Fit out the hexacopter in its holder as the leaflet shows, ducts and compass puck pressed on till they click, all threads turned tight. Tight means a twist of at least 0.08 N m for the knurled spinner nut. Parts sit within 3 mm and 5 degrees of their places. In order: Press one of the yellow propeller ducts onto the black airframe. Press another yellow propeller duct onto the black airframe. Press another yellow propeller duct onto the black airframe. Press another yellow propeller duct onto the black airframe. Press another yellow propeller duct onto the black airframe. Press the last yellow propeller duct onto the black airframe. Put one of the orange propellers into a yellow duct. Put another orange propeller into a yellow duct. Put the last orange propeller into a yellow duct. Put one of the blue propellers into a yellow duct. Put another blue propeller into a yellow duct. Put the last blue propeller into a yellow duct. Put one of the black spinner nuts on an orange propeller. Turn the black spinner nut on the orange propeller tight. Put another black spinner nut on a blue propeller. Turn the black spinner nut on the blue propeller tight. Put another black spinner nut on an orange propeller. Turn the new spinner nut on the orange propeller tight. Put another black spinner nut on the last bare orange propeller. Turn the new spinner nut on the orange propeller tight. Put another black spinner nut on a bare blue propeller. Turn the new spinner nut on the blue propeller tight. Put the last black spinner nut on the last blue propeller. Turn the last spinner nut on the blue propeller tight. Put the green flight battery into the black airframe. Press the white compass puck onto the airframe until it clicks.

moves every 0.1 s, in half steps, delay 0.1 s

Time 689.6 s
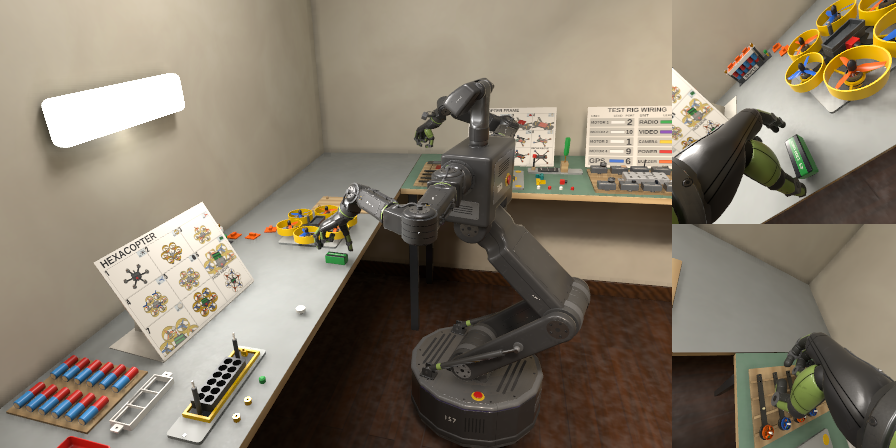C523 R590641791500600500441500581011t517529606i518565608m506544574r490540566l479539559e676622775 L486674618500600500592500462093t515507624i523399625m506399626r490460566l478461560e545624541

L500544502
L500538500
L500522500
hold
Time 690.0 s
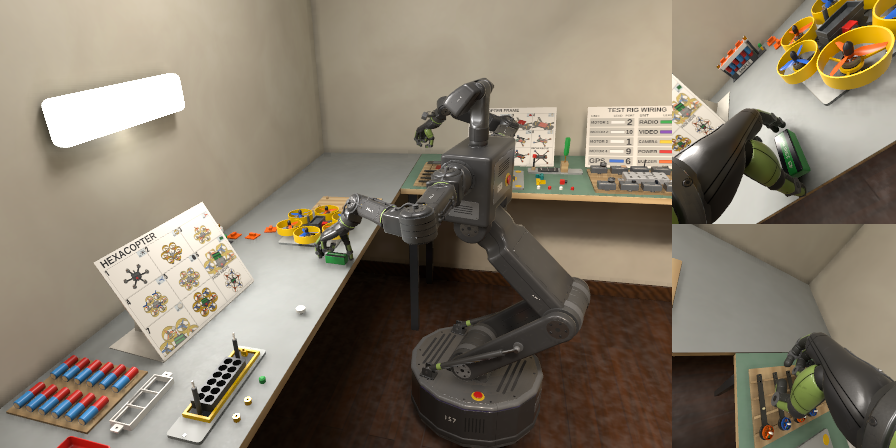C523 R590641791500600500441500581011t517529606i518565608m506544574r490540566l479539559e676622775 L486681618500600500592500461093t515507624i523399625m506399626r490460566l478461560e545624541

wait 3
Lt500494500i500505500m500504500
hold
Lt500495500i500504500m500504500
Lt500495500i500504500m500505500
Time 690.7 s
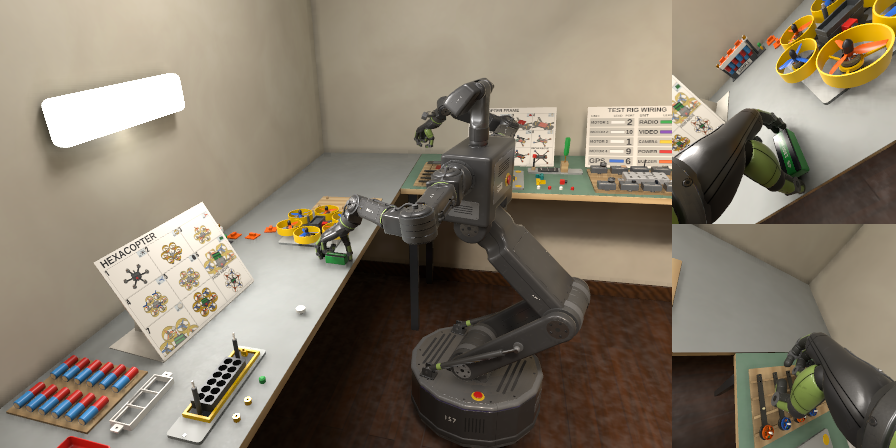C523 R590641791500600500441500581011t517529606i518565608m506544574r490540566l479539559e676622775 L486682618500600500592500461085t515502624i523404626m506402626r490460566l478461560e545624541

Lt500494500i500504500
Lt500494500i500504500m500505500
Lt500495500i500504500m500505500
Lt499500500i500504500m500505500
